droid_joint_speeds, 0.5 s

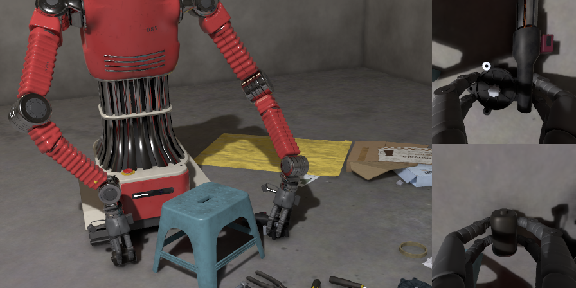R joints 72 22 -119 72 43 -37 -100, 395 -134 32, -1 7 -100, -99 -10 0, 38, tips 18 -26 146, 18 27 146, -18 27 146, -18 -26 146. L joints 33 33 -23 52 57 -58 -53, 392 411 28, -12 -22 -97, -78 62 -5, 87, tips 19 54 147, 18 -49 147, -18 -50 146, -18 49 147. Torso joints 35. Camera 1903 -240 899, -91 26 -32, 29 96 -4

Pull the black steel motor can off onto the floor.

[0.00, -0.01, 0.00, -0.02, 0.01, 0.01, -0.01, 0.82, 0.000, -0.028, 0.013, 0.000, 0.038, 0.022, 0.000, 0.038, 0.022, 0.000, -0.036, 0.023, 0.01, -0.02, -0.01, -0.03, -0.01, 0.01, 0.00, 0.43, 0.000, 0.030, 0.008, -0.001, -0.042, 0.016, -0.001, -0.045, 0.015, -0.001, 0.041, 0.013, 0.000]
